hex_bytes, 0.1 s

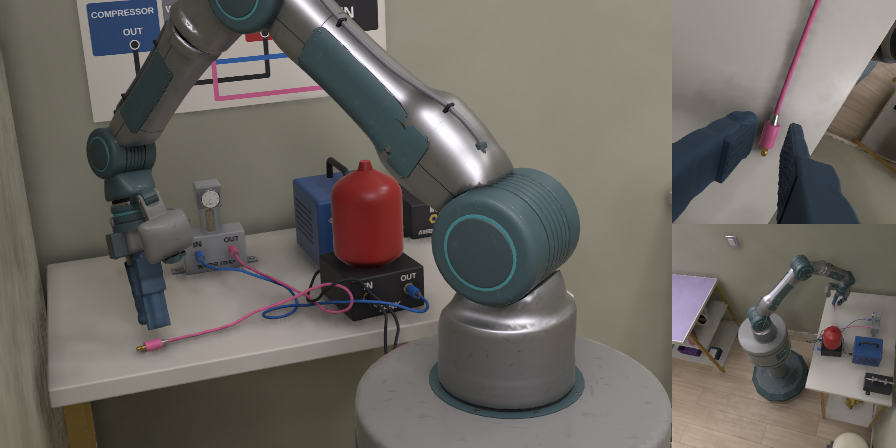R -290 560 1226, 15 95 -28, 46 -32 -83, 23. Base. Camera 606, -2 33 94, 100 5 0

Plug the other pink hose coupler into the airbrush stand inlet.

7FF7FF84E800800800CF1800800800
